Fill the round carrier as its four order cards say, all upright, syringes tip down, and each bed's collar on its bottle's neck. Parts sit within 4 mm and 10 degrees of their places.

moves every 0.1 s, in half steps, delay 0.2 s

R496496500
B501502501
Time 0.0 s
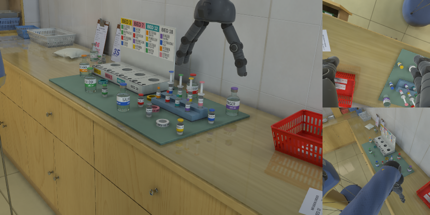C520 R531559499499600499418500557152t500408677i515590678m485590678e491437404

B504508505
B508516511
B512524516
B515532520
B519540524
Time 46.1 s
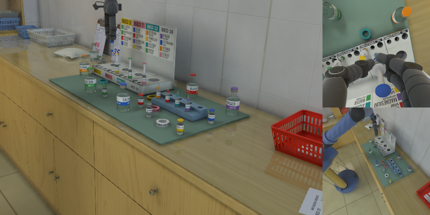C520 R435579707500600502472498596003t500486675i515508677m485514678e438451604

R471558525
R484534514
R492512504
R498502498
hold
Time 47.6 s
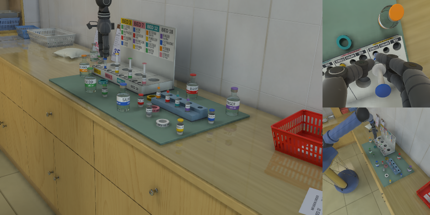C520 R424603718499600506472494596003t500486675i515508677m485514678e440461619

R496534498
R496526500
R498518500
hold
hold
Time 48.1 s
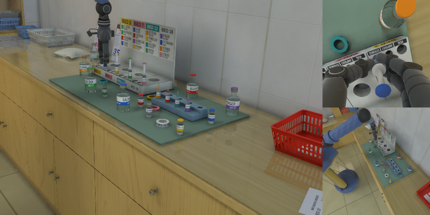C520 R424611718499600506472494596003t500486675i515508677m485514678e441465622

Rt500505498i500497499m500493497
R498498498500502500500t500502499i500499499m500498499
Rt500499500i500501500m500501500
Rt500498500i500502500m500502500
Rt500497500i500504500m500503500
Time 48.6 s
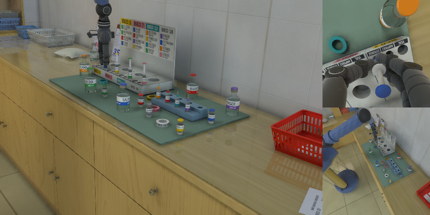C520 R424613718499600507472494596003t500486675i515508677m485514678e441465623

Rt500496500i500505500m500504500
Rt500487501i500520501m500513500
R496494500i500519501m500512500
R494482502i500513501m500508500
R494464504m500502500
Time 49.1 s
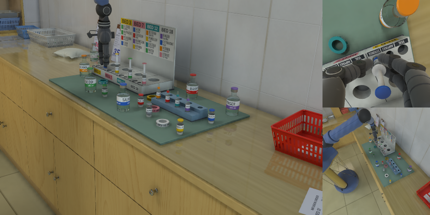C520 R424613718499600506473494596017t500479676i515516677m485521678e441465623

R494434504500502500500t500498500
R498408502500504500500t500499500
R506398490498508500500
R517404474496512500500
R533422451496514500500
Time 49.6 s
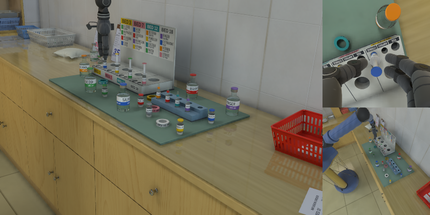C520 R424601719499600507474493596036t500470676i515528678m485529678e440460619

R548440431494516500500e508490432
R556460418492518500500e510498430
R559474412492520500500
R559488410492520500500e514516428
R559496412494520498500e496486438
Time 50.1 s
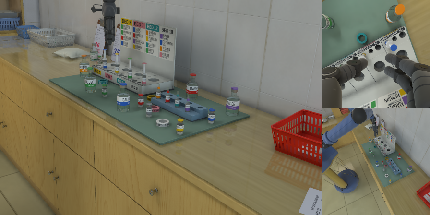C520 R434582705499600504488496599036t500470676i515528678m485529678e441455600

R559502410496520498500e473452447
R559502406498520498500e478462439
R559504406498522498500e494494430
R563508408498522500500e500510432
R563514408498520500500e498510436
